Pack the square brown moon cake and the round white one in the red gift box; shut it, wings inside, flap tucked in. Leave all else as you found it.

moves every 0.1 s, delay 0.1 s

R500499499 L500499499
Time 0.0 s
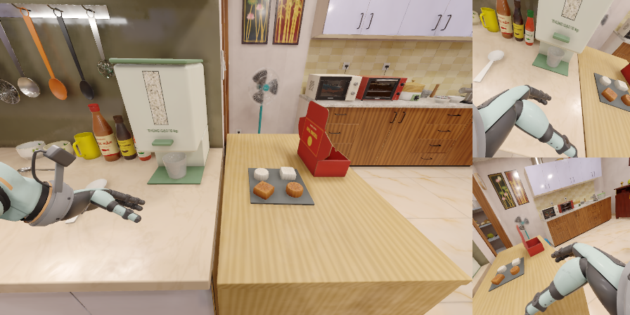C529 R603547269433546558567504574081t513490603i518589604m503590605e620576170 L451567312581557512542456421081t513510603i518411604m503411605e370548240

B499499501
B498496504
B497492507
B495487511
B492483515
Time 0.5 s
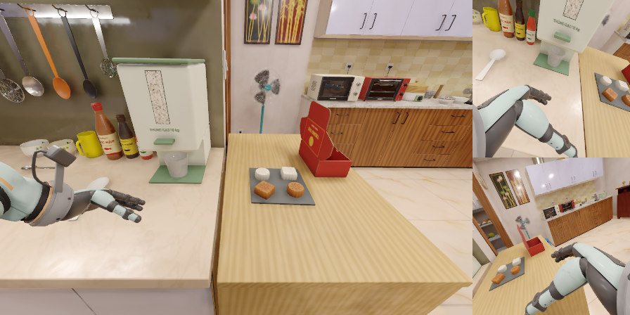C529 R603547269433546558567504574081t513490603i518589604m503590605e620576169 L451567312582557512542456421081t513510603i518411604m503411605e371548240

B490479518
L501497498 B489476522
B488472525
B486467528
B484463532
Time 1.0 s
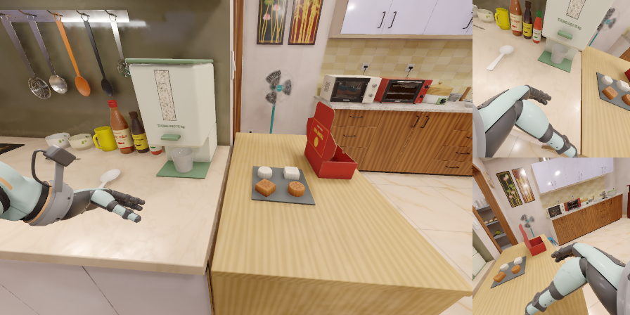C529 R603547269433546558567504574081t513490603i518589604m503590605e618576169 L451567312582557512542456421081t513510603i518411604m503411605e370548242

B483461535
B482457538
B481453541
B479451543
B478448546
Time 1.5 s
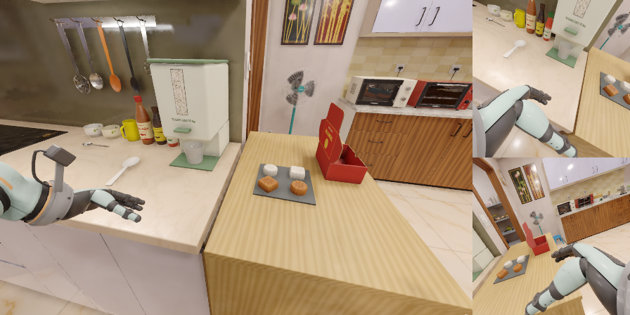C529 R603547269433546558567504574081t513490603i518589604m503590605e617576169 L451567312582557512542456421081t513510603i518411604m503411605e369548243

B477445548
B476442550
B476440552
B475438554
R501499500 B474436556
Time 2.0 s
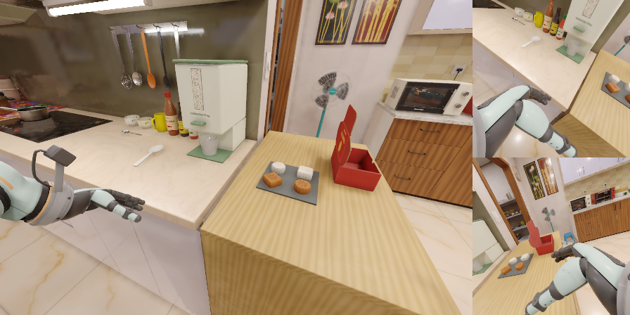C529 R603547269433546558567504574081t513490603i518589604m503590605e616576169 L451567312582557512542456421081t513510603i518411604m503411605e369548244

B474435557
B474434558
B473433559
B472432559
B472431560
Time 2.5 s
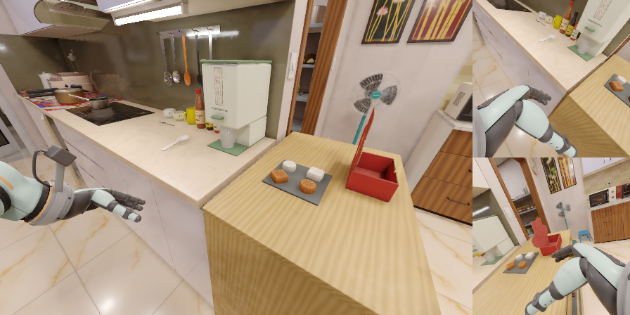C529 R603547269433546558567504574081t513490603i518589604m503590605e616576169 L451567312581557512542456421081t513510603i518411604m503411605e368548245

B473431560
B473431560
B472431560
B473432560
B473432559
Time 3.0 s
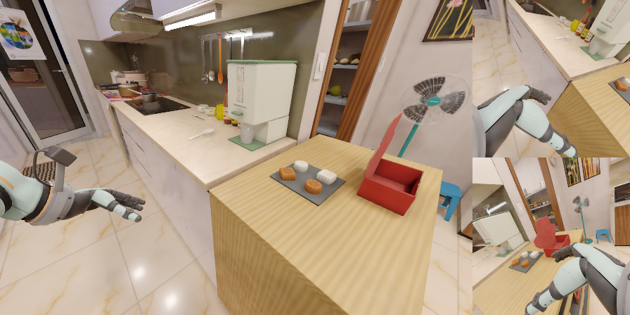C529 R603547269433546558567504574081t513490603i518589604m503590605e616576169 L451567312581557512542456421081t513510603i518411604m503411605e368548245

B473434557
B474435556
B475437556
B475439554
B476441551
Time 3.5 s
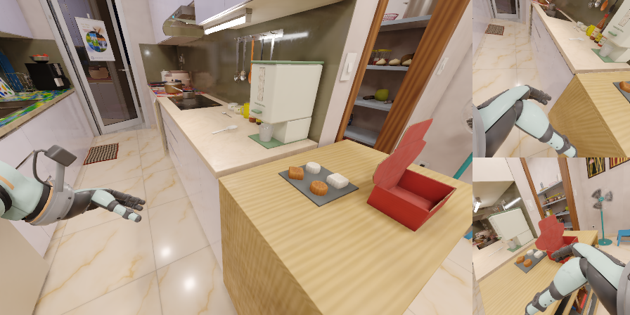C529 R603547269433546558567504574081t513490603i518589604m503590605e616576169 L451567312581557512542456421081t513510603i518411604m503411605e368548244

B477443550
B478446548
B478448545
B479451542
B481454540
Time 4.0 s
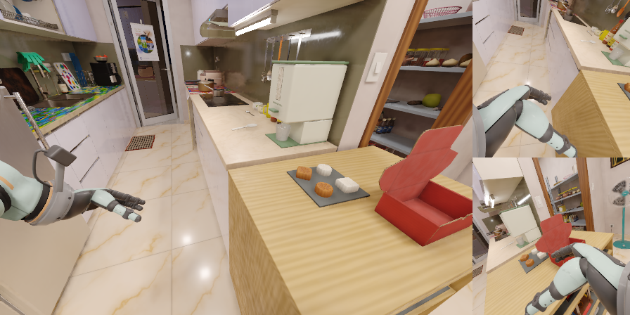C529 R603547269433546558567504574081t513490603i518589604m503590605e617576169 L451567312581557512542456421081t513510603i518411604m503411605e368548243

B482458538
B483461534
B485465531
B487469528
B488472525
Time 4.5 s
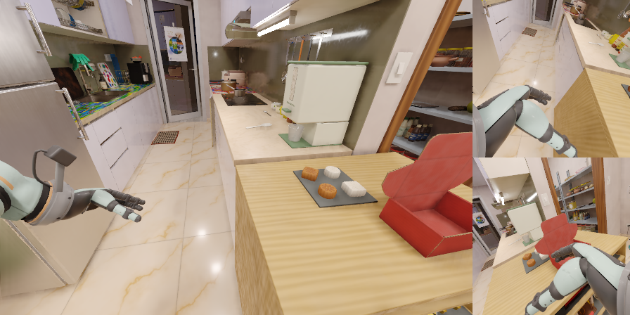C529 R603547269433546558567504574081t513490603i518589604m503590605e617576170 L451567312581557512542456421081t513510603i518411604m503411605e369548242

B489476521
B491480517
B493484514
B495488510
B497493507
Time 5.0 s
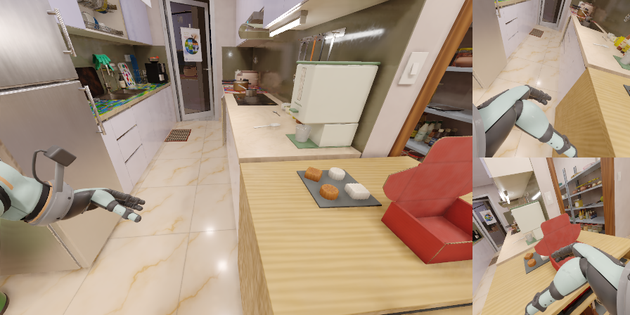C529 R603547269433546558567504574081t513490603i518589604m503590605e619576170 L451567312581557512542456421081t513510603i518411604m503411605e370548241

B499497503
B500495497
B501486490
B502474482
B502462475
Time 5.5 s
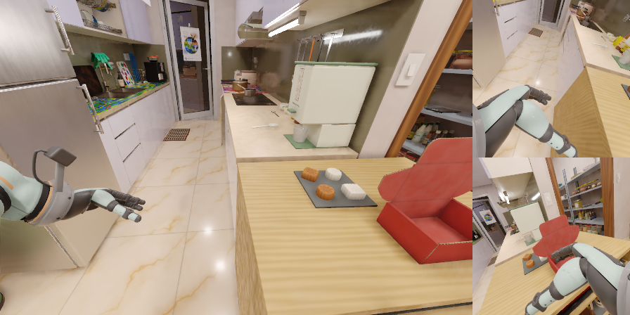C529 R604546269433546558567503574081t513490603i518589604m503590605e621576171 L451567312582556512542456421081t513510603i518411604m503411605e371548239

B502452469
B502445463
B502440460
B502437458
B502436457
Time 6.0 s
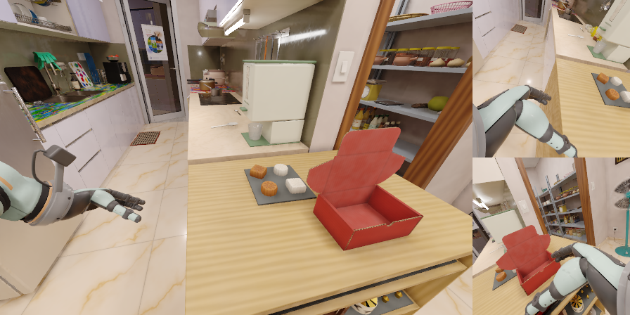C529 R603547269433546558567504574081t513490603i518589604m503590605e617576171 L451567312581557512542456421081t513510603i518411604m503411605e367548237

B503438458
B503442461
B502449466
B502457471
B501467478
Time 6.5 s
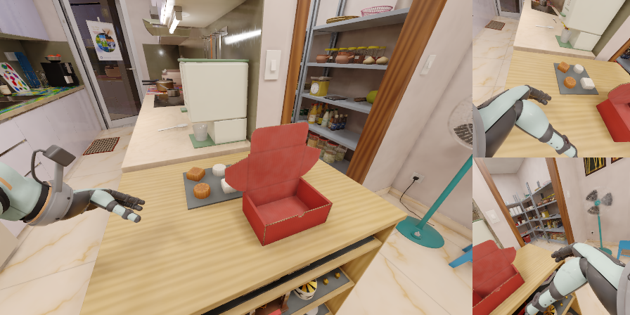C529 R603547268432546558567504574081t513490603i518589604m503590605e616576170 L450567312581557512542456421081t513510603i518411604m503411605e366548237

B501479486
B501491494
hold
L496500499
hold
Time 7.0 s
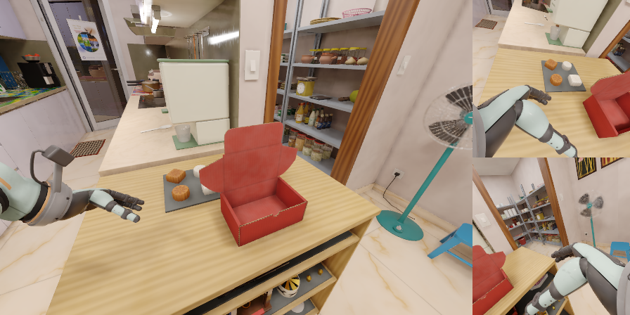C529 R603547269433546558567504575081t513490603i518589604m503590605e620575170 L450567312581557512542456421081t513510603i518411604m503411605e370548239

hold
hold
hold
hold
L498500503501499500500t500498501i500502501m500502500
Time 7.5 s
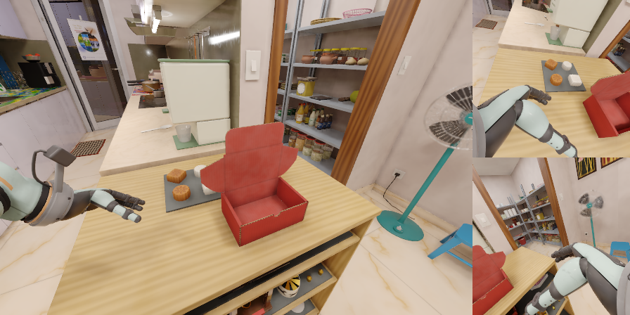C529 R603547269433546558567504574081t513490603i518589604m503590605e620576170 L451567312581557512542456421081t513510603i518411604m503411605e370548240

L497502509503497501500t500495501i500505501m500505500
L496505517505494502500
L495508524507491502500t500496500i500504500m500505500
L493510531509488503500t500491501i500504501m500502500
L491511537510487504500t500499500i500501500m500502500
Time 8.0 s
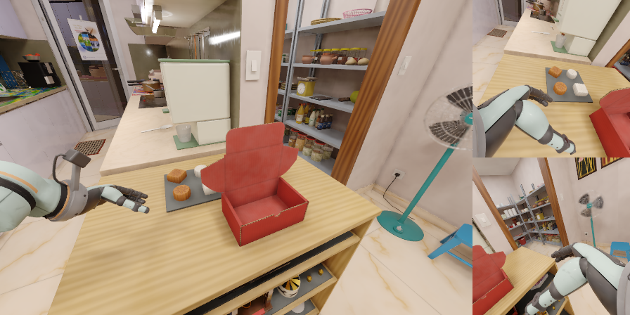C529 R603547269433546558567504574081t513490603i518589604m503590605e620576170 L449571322578558525552464422076t513505604i518417605m503416605e372552243

L491511540510486504500
L491510541510485505500
L491509542509485505500
L491510542509485505500
L492511542508484506500
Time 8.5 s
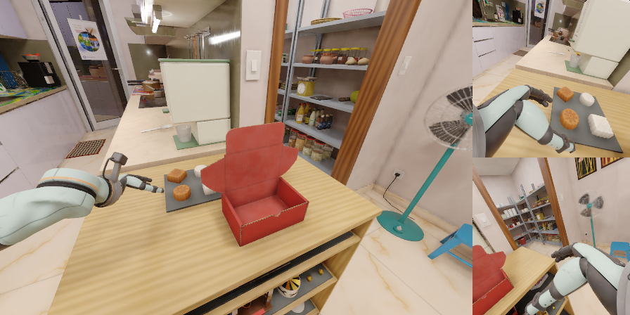C529 R603547269433546558567504574081t513490603i518589604m503590605e620576170 L443577346563557553572482434074t513504604i518417605m503417605e379563256

L493512542507484506500
L494513543506484507500
L495514542506485507500e537526527
L496514536505486506500e540530522
L496515529504488506500e538527517
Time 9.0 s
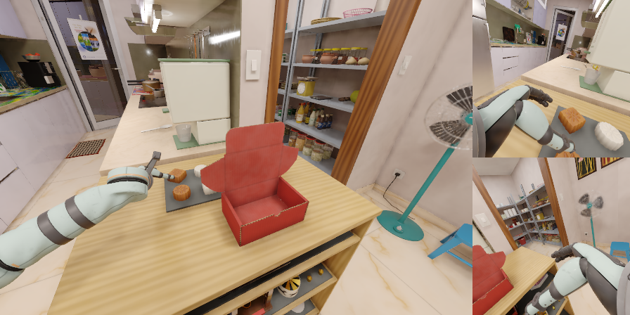C529 R603547268433546558567504574081t513490603i518589604m503590605e620575169 L439584370539557573589498455074t513504604i518417605m503417605e394575271

L497511521503491505500e530518512
L499507512502494503500e521511508
L499502505
L499500501
L499499499500499500500
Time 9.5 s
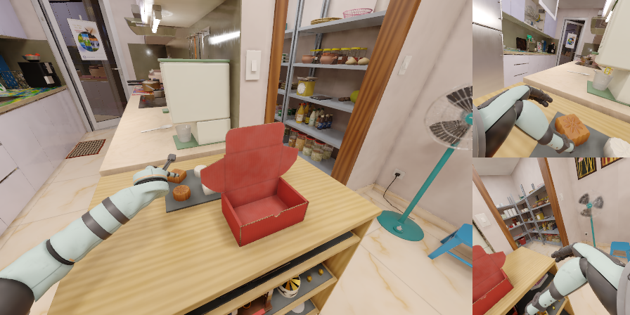C529 R603547268433546558567504574081t513490603i518589604m503590605e619576169 L438589378526556578594504465074t513504604i518417605m503417605e407583276

hold
hold
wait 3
L499497498
hold
hold
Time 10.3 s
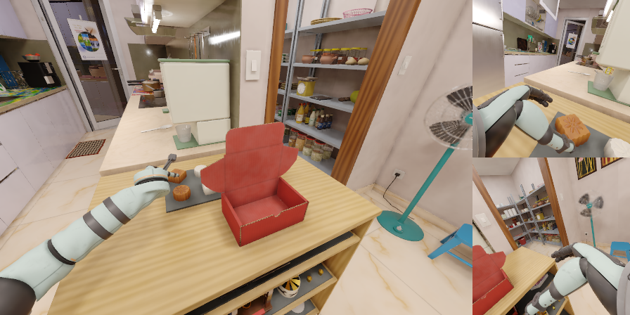C529 R603547268433546558567504574081t513490603i518589604m503590605e620576169 L438589378526556578594504466074t513504604i518417605m503417605e408583276

hold
L500500503
L502503507
L504507512
L505509517
